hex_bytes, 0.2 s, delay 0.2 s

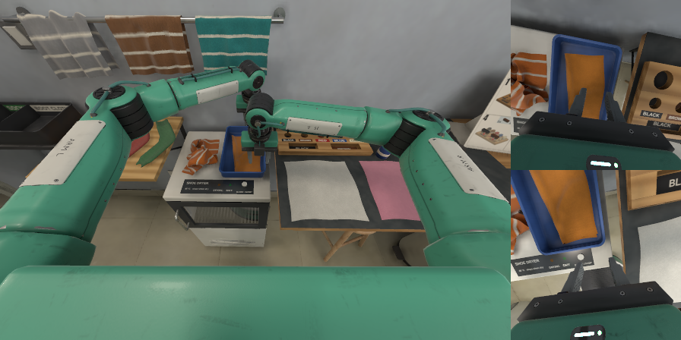R 12 464 407, 0 100 8, 100 0 -1, 49. L -15 451 609, -1 98 18, 100 1 -2, 36. Base. Head 0 52. Camera 1384, 0 79 61, 100 0 0

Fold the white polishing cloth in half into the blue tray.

6CB9357947E87F07FC9DA6EE98D7868007BD801AB9800800800800800
